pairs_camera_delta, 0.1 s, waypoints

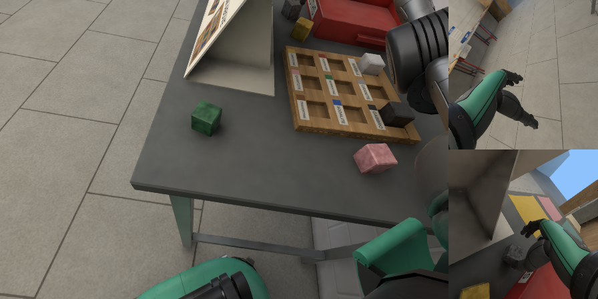R 201 -447 584, -18 42 89, -42 -85 32, 66, tips 15 6 125, 24 87 125, 7 87 125, -10 40 66, -22 40 59. L -550 52 107, -13 52 85, 40 81 -43, 96, tips 15 12 123, 21 -106 124, 4 -106 125, -13 -107 122, -28 -104 102. Base. Head -25 42. Camera 302, 13 -52 -85

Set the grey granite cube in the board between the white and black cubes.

R: position x=-2 y=+17 z=+25 rotation rx=+0.3 ry=+0.1 rz=+0.2 grip=-1 thumb thumb_x=+0 thumb_y=+0 thumb_z=+0 index index_x=+0 index_y=-1 index_z=+0 middle middle_x=+0 middle_y=+0 middle_z=+0 little little_x=+0 little_y=+0 little_z=+0 | L: position x=+0 y=-1 z=+0 rotation rx=+0.0 ry=+0.0 rz=+0.0 | base forward=+0 left=+0 turn_left=+0.0 | head pan=-0.5 tilt=+0.0
